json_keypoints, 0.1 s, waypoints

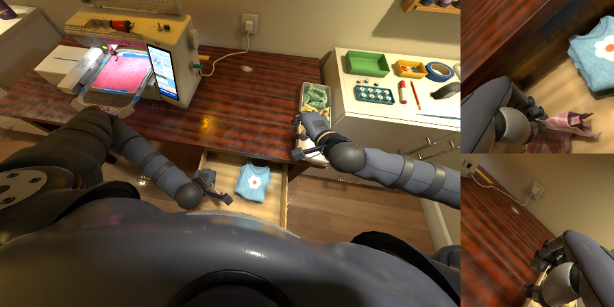R 463 -161 328, 38 11 -92, 88 27 39, 24, tips 15 27 125, 21 66 125, 4 66 125, -12 67 122, -27 69 109. L 239 116 163, -15 0 -99, -99 2 15, 0, tips 11 -41 125, 22 -51 126, 1 -52 126, -12 -47 121, -28 -50 110. Base. Camera 109 12 803, 41 8 -91, 19 -98 0
{"right": {"points": [418.1, -174.9, 438.2, 444.1, -167.2, 319.3, 482.7, -155.1, 336.6], "thumb": [15.1, 27.3, 124.6], "index": [21.1, 66.5, 125.4], "middle": [4.1, 66.1, 125.0], "ring": [-12.0, 66.6, 122.1], "little": [-27.3, 68.7, 108.9]}, "left": {"points": [256.1, 116.2, 281.9, 228.8, 116.6, 164.7, 248.5, 116.2, 161.8], "thumb": [11.4, -40.6, 124.6], "index": [22.1, -50.6, 125.8], "middle": [1.1, -51.5, 125.9], "ring": [-12.4, -46.8, 121.2], "little": [-27.9, -49.5, 109.7]}, "base": [0.0, 0.0, 0.000]}

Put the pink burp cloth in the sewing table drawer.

{"right": {"points": [418.5, -174.8, 437.2, 443.8, -167.2, 318.0, 483.4, -154.8, 335.7], "thumb": [14.8, 26.4, 124.7], "index": [21.0, 66.3, 125.3], "middle": [4.1, 67.0, 125.0]}, "left": {"points": [244.3, 116.6, 274.2, 216.4, 116.7, 157.1, 236.5, 116.5, 154.0], "thumb": [20.0, -79.8, 102.9], "index": [18.8, -27.8, 114.8], "middle": [4.5, -39.5, 119.2], "ring": [-12.4, -47.7, 121.2], "little": [-27.8, -49.5, 109.7]}, "base": [0.7, 0.0, 0.000]}
